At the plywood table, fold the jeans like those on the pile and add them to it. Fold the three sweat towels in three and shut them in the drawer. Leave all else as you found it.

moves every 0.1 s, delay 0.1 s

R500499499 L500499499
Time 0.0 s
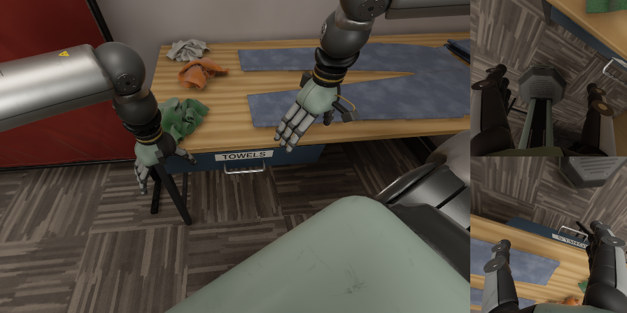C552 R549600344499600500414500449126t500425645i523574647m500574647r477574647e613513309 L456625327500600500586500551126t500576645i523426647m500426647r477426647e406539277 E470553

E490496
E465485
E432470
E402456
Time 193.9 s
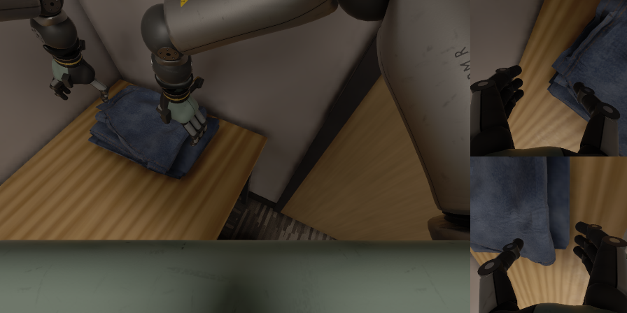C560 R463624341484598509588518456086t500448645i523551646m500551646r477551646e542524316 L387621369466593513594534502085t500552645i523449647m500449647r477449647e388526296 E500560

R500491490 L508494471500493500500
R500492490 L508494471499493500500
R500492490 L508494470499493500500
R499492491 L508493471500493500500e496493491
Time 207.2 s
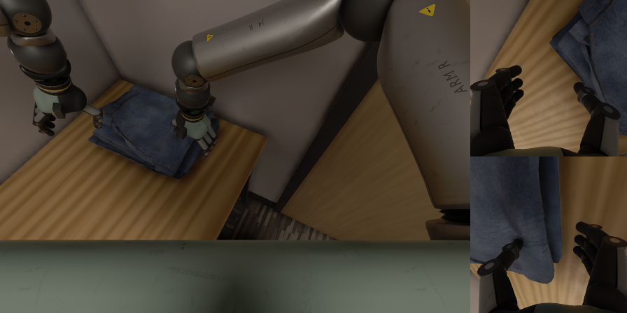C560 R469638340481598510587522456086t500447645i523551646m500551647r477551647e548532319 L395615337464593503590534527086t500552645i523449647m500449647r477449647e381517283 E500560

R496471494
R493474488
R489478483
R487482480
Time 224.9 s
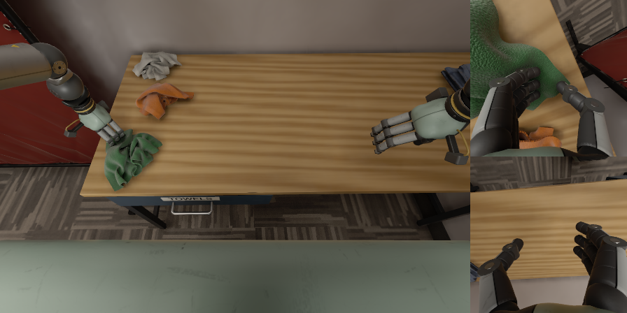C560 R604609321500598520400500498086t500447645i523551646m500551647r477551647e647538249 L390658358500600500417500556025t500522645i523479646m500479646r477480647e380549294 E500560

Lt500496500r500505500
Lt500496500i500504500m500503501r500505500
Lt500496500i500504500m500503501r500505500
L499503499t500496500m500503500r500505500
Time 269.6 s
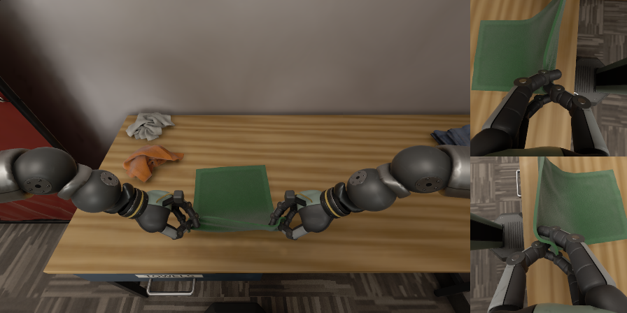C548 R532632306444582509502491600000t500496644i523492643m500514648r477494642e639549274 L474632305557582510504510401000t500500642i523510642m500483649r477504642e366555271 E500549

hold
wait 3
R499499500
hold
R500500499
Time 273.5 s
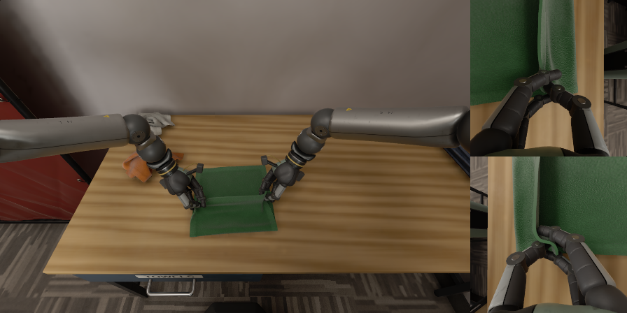C548 R529657339453583471492528596000t500497644i523492643m500514648r477494642e606556308 L472657332547584472493472404000t500500642i523510642m500483649r477504642e392560303 E500549

hold
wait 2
Rt500514491i500501500m500485495r500503502 L499499499t500491495i500497501m500517494r500498501
R501499500501501500500t500499497i500514503m500496497r500515504 L499499500501500500500t500505500i500484504m500506496r500487503
R502499500502501500500t500482501i500525504m500508499r500527505 L499500501502500500500t500522503i500472505m500495498r500476504
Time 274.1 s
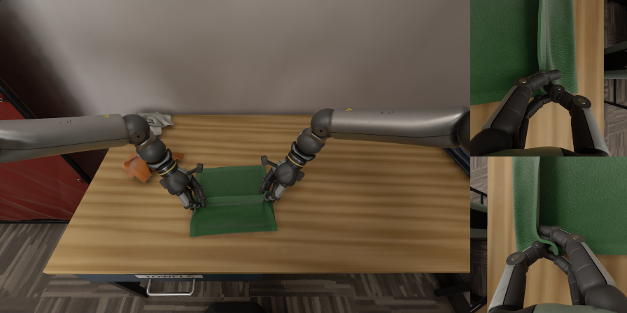C548 R529657340453583472492528596000t500497644i523493643m500514648r477496642e606556308 L472657332547584472493472404000t500501642i523509642m500483649r477503642e392560303 E500549

R502500500t500476501i500529503m500512499r500523503 L499500501502499500500t500527503i500469504m500491498r500473504
R501500500502500500500t500475501i500525501m500514499r500520501 L499499500502499500500t500527503m500489499r500478502
Rt500486500i500515500m500508500 L499499500t500515501i500486501m500493500r500488501
R501499500501500500500t500494500i500506500m500503500r500507500 L498499501502500500500t500506500i500493500r500495500
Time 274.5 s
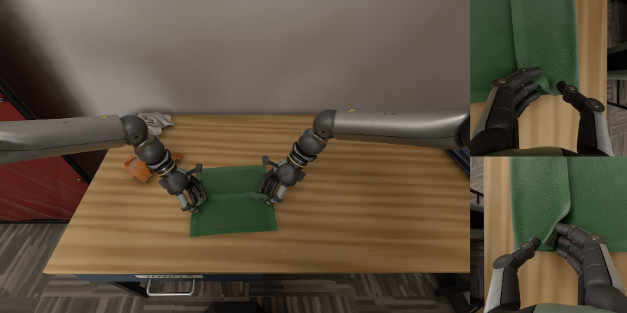C548 R530657340453584475493525597033t500475645i523523647m500525646r477522646e608556307 L472657332547584475494474404033t500526645i523478647m500475647r477476647e391560302 E500549

R501499500502501500500 Lt500501500r500499500
R501499500 L499500501502499500500
R502499500501500500500
R502500500502500500500 L499499500502500500500
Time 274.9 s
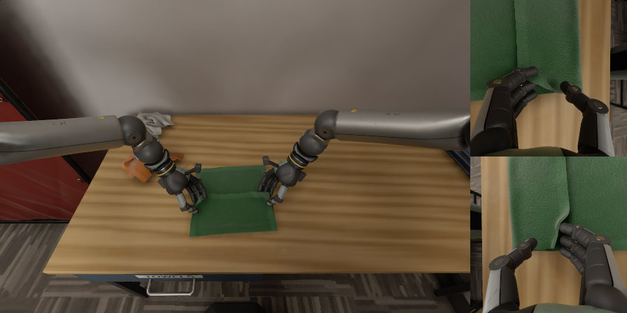C548 R530657341452585477494523597037t500472645i523526647m500527646r477526646e609556307 L471658333547585477495477403038t500529645i523474647m500473647r477473647e390560301 E500549

L499499501502500500500
R501499499501501500500 L499499501
R501499500502501499500 L499500500501499500500
L499500500502499500500
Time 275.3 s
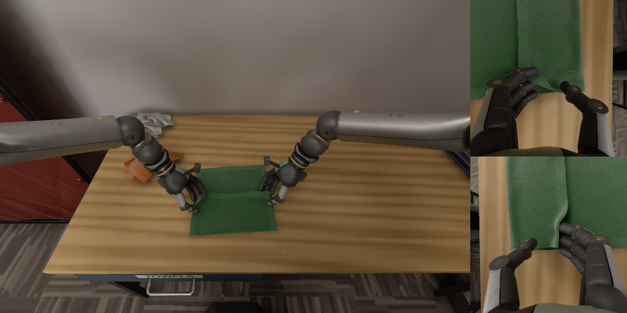C548 R531657341452585479495521598037t500472645i523526647m500527646r477526646e610556306 L471658334548585479495479402038t500529645i523474647m500473647r477473647e390560301 E500549

R501499500501500500500 L499499500
L499499500501500500500
R501499499501500500500
R500500499
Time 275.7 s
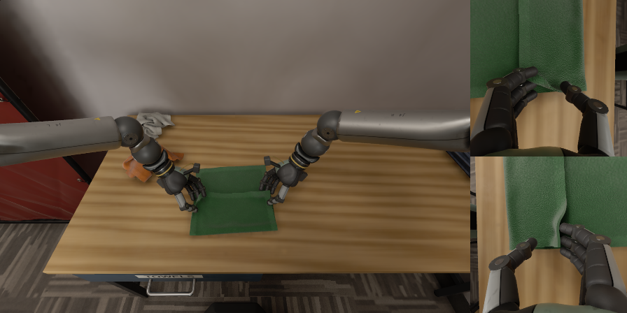C548 R532657341453586480495520598037t500472645i523526647m500527646r477526646e610556306 L470658334548586481496481402038t500529645i523474647m500473647r477473647e389560300 E500549

hold
hold
hold
R505497502 L495497502
R510494505 L490495505
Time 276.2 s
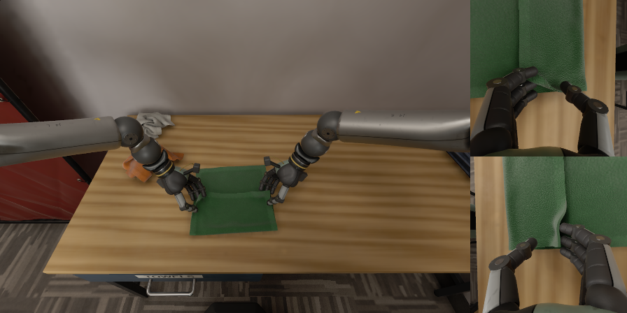C548 R531658341453586481495519598037t500472645i523526647m500527646r477526646e611556306 L470658334548586481496481402038t500529645i523474647m500473647r477473647e389560300 E500549

R514492509 L486492509
R515491512 L485491512
R509491514500501497500 L490491515500498503500
R501492514501502493500e483489510 L496492515501496507500
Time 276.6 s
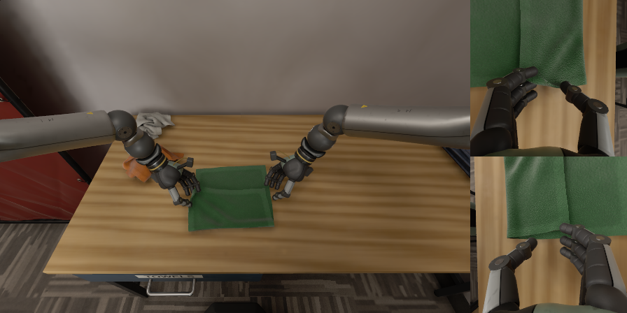C548 R537655346453586481495519598037t500472645i523526647m500527646r477526646e612554305 L465655339548586481496481402038t500529645i523474647m500473647r477473647e388559299 E500549

R496493514502502490500e477487513 L501492515501495511500
R494493513502502488500 L504493514501494513500e523487517
R492493514502503487500e471492515 L507493516502493513500
R490493515503503487500e469496515 L508493517502493513500
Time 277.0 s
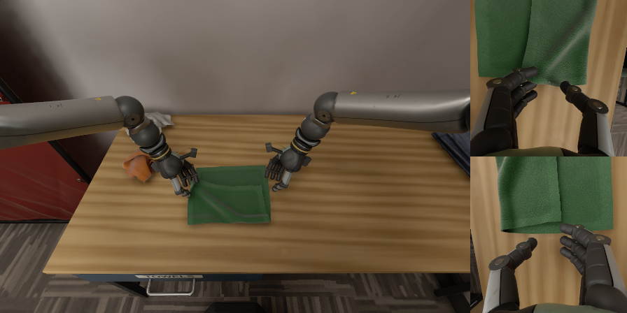C548 R536652352464592483500518598037t500472645i523526647m500527646r477527646e604548309 L464652346536592485506482402038t500529645i523474647m500473647r477473647e394554304 E500549

R489494514502503487500e465498515 L508494517501493513500
R488495515502503487500 L509494518501493513500
R489496516502503487500e458499513 L509496517501493513500
R490496515502502487500e460502511 L508496516501494513500
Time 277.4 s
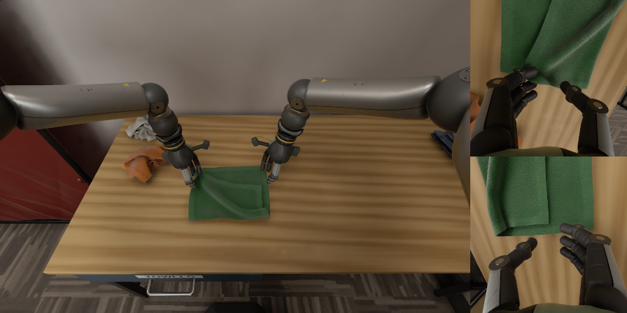C548 R532650359482598488508514599037t500472645i523526647m500527646r477527646e589547315 L467650354519598489519486403038t500529645i523474647m500473647r477473647e407550311 E500549

R491497515502502489500e459504509 L507497517501495511500
R491499517502502492500 L507499519501496508500
R492504520 L507504520501498504500
R493507521 L506507521
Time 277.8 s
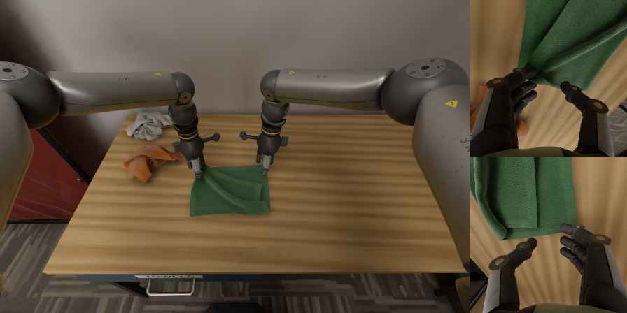C548 R528649367497599490514510599037t500472645i523526647m500527646r477527646e573547319 L470649362504600491529490405038t500529645i523474647m500473647r477473647e422548317 E500549

R495507519501500499500 L505507519
R497506516 L504507515
R498505511 L503505511
R498503507 L502503508
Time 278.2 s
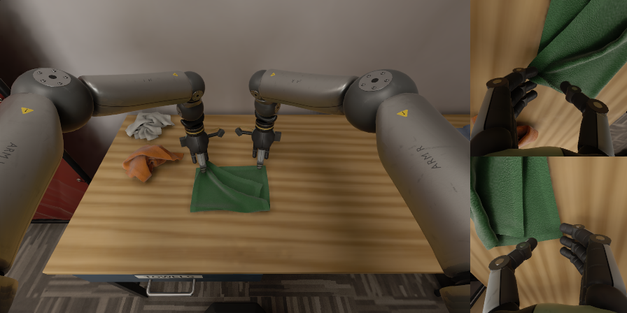C548 R526653375499600491514509599037t500472645i523526647m500527646r477527646e560552320 L472653371503600491530491405038t500529645i523474647m500473647r477473647e433551319 E500549

R499501502
hold
hold
R501499498 L500499499
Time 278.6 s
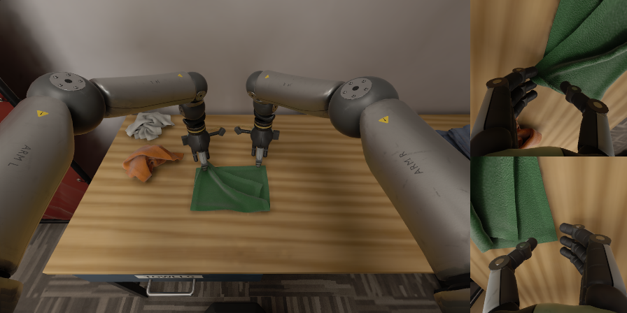C548 R525654378499600491514509599037t500472645i523526647m500527646r477527646e556554320 L473654373503600492529491405038t500529645i523474647m500473647r477473647e436553319 E500549

hold
R500500496 Lt500496500i500503500m500504500r500504500
R499500492500501500500 Lt500495500i500505500m500505500r500505500
R497499487501503500500 L500499497t500495500i500505500m500505500r500505500
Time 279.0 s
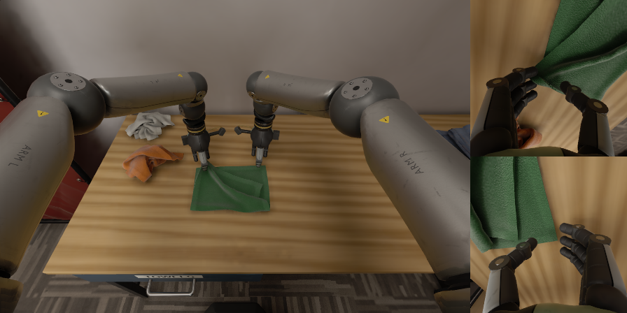C548 R525654378499600491514509599037t500472645i523526647m500527646r477527646e556554320 L473654374503600492529491405037t500528645i523474647m500474647r477474647e436553319 E500549

R497498484502504500500 L500499496t500495500i500505500m500505500r500505500
R496498481502505500500 L500499496t500495500i500505500m500505500r500505500
R495499481502505499500 L500499497t500495500i500505500m500505500r500505500
R495499481501504499500 L500499497t500495500i500505500m500505500r500505500
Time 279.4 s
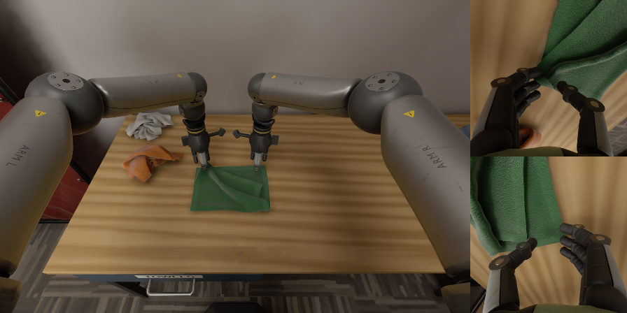C548 R523653372498600494520507598037t500472645i523526647m500527646r477527646e565552320 L472654373503600492529491405025t500522645i523480647m500480647r477480647e435553319 E500549

R495498482501504500500 L500499496t500495500i500505500m500505500r500505500
R494498482502505500500 Lt500495500i500505500m500506500r500505500
R494499481502505500500 L500499497t500495500i500505500m500506500r500505500
R495500481502505499500 L500499497t500495500i500505500m500506500r500506500
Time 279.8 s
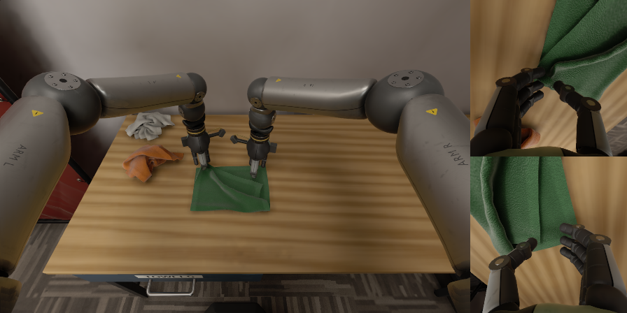C548 R521653364499600496527504596037t500472645i523526647m500527646r477527646e571552319 L473654372503600492529491405014t500517645i523486647m500486647r477486647e434553319 E500549

R494501481502506499500e509520499 L500499497t500495500i500505500m500506500r500506500
R493502482502505500500e511542498 L500499497t500495500i500505500m500506500r500506500
R497503486501503500500e510543495 L500499497t500494500i500505500m500507499r500506500
R500502491e502527497 L500499497i500506500m500508499r500506500
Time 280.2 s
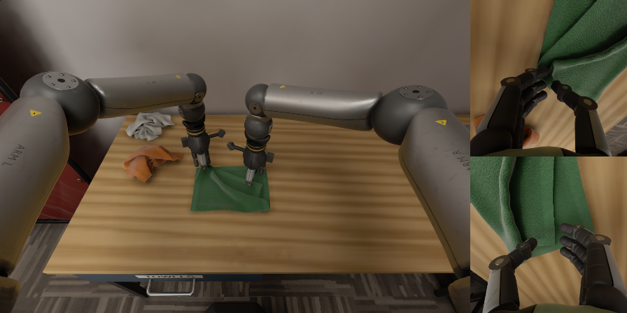C548 R518654357499600500534501594037t500472645i523526647m500527646r477527646e577561319 L473654372503600492530491405005t500513645i523491647m500490648r477492647e434553319 E500549

Lt500498499i500506499m500509498r500506499
Li500507499m500504498
Lt500488495i500505498m500509496r500504498
Lt500480491i500507496m500512494r500507496
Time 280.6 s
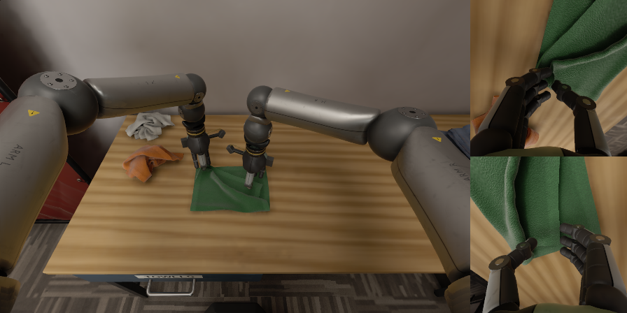C548 R518654355500600500535500594037t500472645i523526647m500527646r477527646e578568318 L473654371503600492530491405004t500514646i523496647m500492649r477499647e433552319 E500549

Lt500474487i500510494m500516492r500509495
Li500509495
Lm500518492
Lt500478488
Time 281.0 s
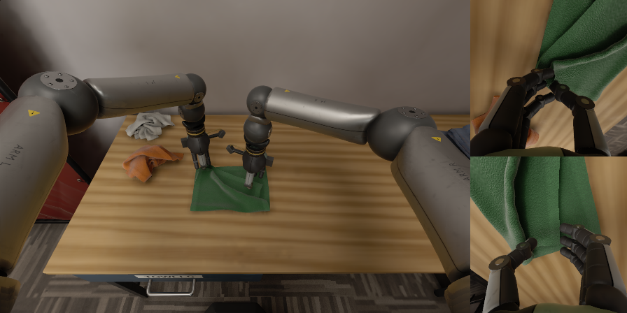C548 R518655355500600500535501594037t500472645i523526647m500527646r477527646e578568318 L473654371503600492530491405003t500509645i523499645m500489649r477507642e433552319 E500549

R500500498500499500500
R501502497500496500500e500498500
R503504495500493500500e501493501
R504506494500490500500e501493501
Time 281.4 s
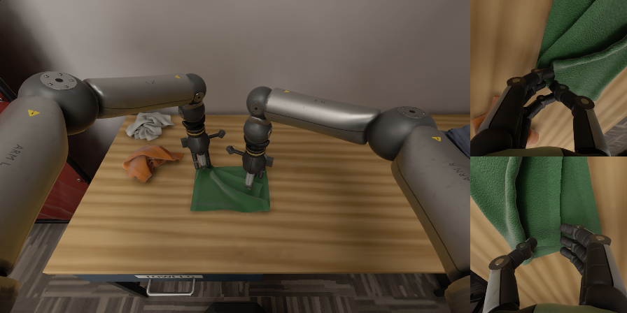C548 R518655354500600499533501595037t500472645i523526647m500527646r477527646e578567318 L473654371503600492530491405003t500509645i523499645m500488649r477508641e433552319 E500549

R504508493500490500500e502494500
R503509493500491500500e501495500
R502508494500494500500e500499500
R501508496e500503499
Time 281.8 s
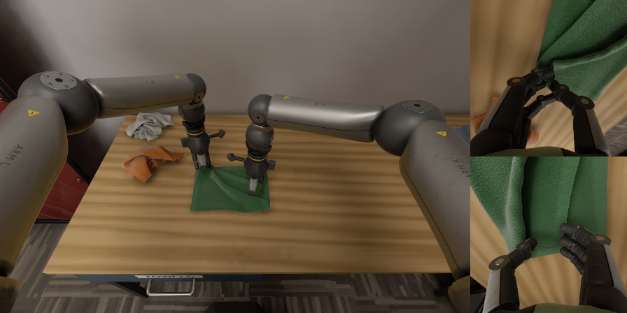C548 R519659352500600500519500598037t500472645i523526647m500527646r477527646e580564318 L473654371503600492530491405003t500509645i523499645m500488649r477508641e433552319 E500549

R501506498
R500504498
R500503498
hold
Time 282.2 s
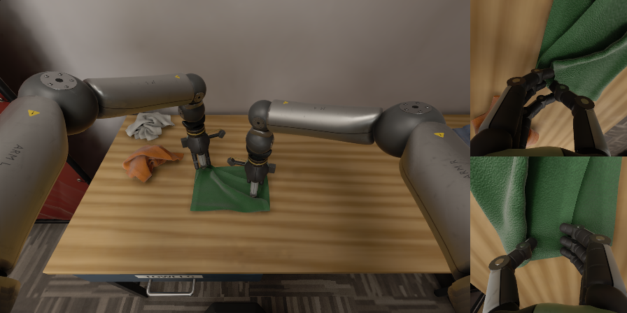C548 R520662351500600499517500599037t500472645i523526647m500527646r477527646e580565318 L473654371503600492530491405003t500509645i523499645m500488649r477508641e433552319 E500549

R500499499
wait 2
R500500499
R500501499
R500501499
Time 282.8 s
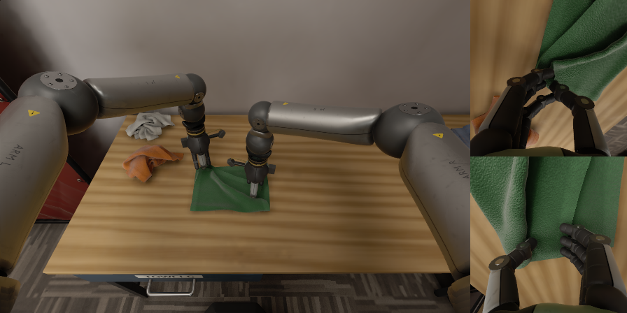C548 R520662351500600500517500599037t500472645i523526647m500527646r477527646e580565318 L473654371503600492530491405003t500509645i523499645m500488649r477508641e433552319 E500549

R500501499
R500501499t500501500
R500501499m500499500
R500501499
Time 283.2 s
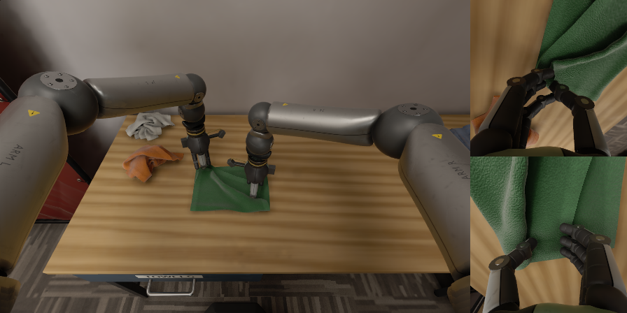C548 R520663351500600500517500599037t500472645i523526647m500526646r477527646e580566318 L473654371503600492530491405003t500509645i523499645m500488649r477508641e433552319 E500549

R500501499
R500502499r500499500
hold
Rr500500501
Rr500500501
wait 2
Rt500504500i500497500m500497500r500496500
Rt500505500i500495500m500495500r500494500
R500502498
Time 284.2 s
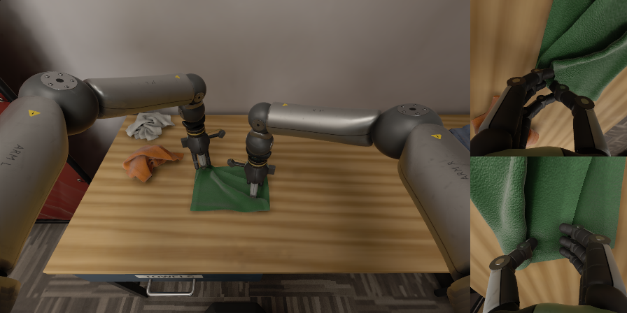C548 R520663352500600500517500599034t500473645i523525646m500525646r477525647e579566318 L473654371503600492530491405003t500509645i523499645m500488649r477508641e433553319 E500549

Rt500505500i500496500m500496500r500494500
Rt500505500i500496500m500496500r500494500
Rt500505500i500496500m500496500r500494500
Rt500505500i500496500m500496500r500494499
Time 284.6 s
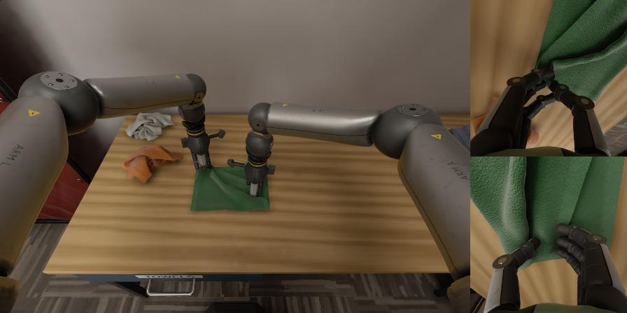C548 R520663352500600500517500599025t500477645i523521646m500520646r477518647e579566318 L473654371503600492530491405003t500509645i523499645m500488649r477508641e433553319 E500549

Rt500505500i500496501m500496501r500494500
Rt500505500i500496501m500496501r500494500
Rt500506500i500495500m500495500r500495500
Rt500506500i500494500m500494500r500494500
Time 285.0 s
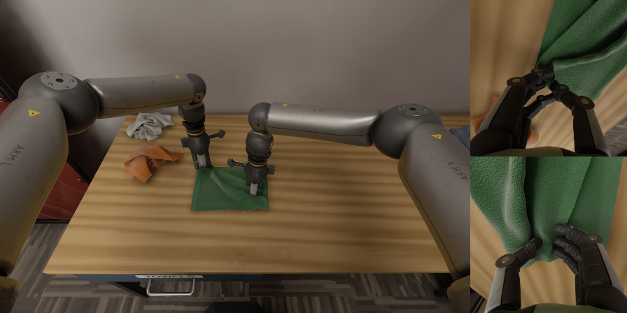C548 R520663352500600500517500599017t500481645i523517647m500516647r477513647e579566318 L473654371503600492530491405003t500509645i523499645m500488649r477508641e433553319 E500549

Rt500506499i500494499m500494499r500493499
Rt500507499i500494499m500494499r500493499
Rt500502499i500494500m500494500r500493499
Ri500495500r500494500
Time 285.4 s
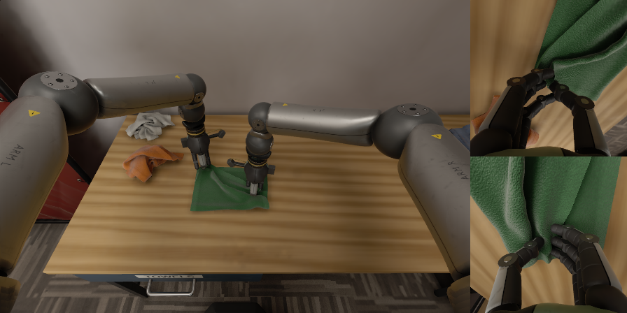C548 R520663352500600500517500599010t500484646i523512647m500512647r477507647e579566318 L473654371503600492530491405003t500509645i523499645m500488649r477508641e433553319 E500549

Ri500495500m500495500r500494500
Ri500494499m500494499r500494499
R500502497i500494499m500493499
Ri500494499m500499499
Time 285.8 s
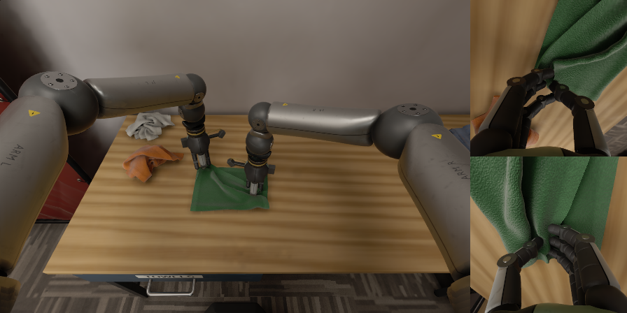C548 R520663352500600500517500599009t500482646i523508647m500508647r477503647e579566318 L473654371503600492530491405003t500509645i523499645m500488649r477508641e433553319 E500549

Ri500494500
Rt500503499i500494500
Rt500507497i500497498m500496499r500496498
Rt500515494i500494496m500492497r500492496
